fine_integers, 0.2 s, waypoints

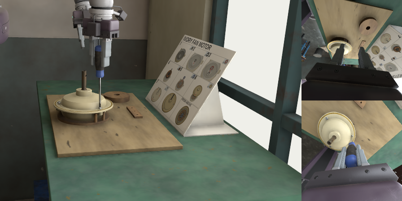R 404 -62 1022, 0 0 -100, 72 -69 0, 27. L 418 233 1029, 8 -44 -89, 100 0 9, 42. Base. Camera 199 -1208 1238, 29 92 -27, 96 -29 6
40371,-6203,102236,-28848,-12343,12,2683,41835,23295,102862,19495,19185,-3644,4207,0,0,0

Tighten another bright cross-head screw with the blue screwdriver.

40304,-6210,102752,-28685,-12720,-102,0,41809,23274,102877,19493,19184,-3644,4207,2,5,0
